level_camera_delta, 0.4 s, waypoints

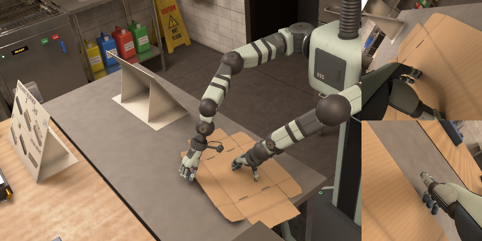R -92 1078 1155, 11 99 7, -86 13 -50, 0, tips 54 80 67, 19 57 82, 5 58 84, -11 54 83. L 102 1077 1135, -2 100 1, 60 2 -80, 81, tips 13 6 104, 18 -88 105, 6 -88 105, -10 -88 102. Base. Camera 1090, -8 58 81, 99 14 0

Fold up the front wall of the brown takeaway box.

R509505500501499499500t500500500i499500501m500498501r500501500 L503518495495498495499t500498500i500501500m489499502r500500500 B500500500
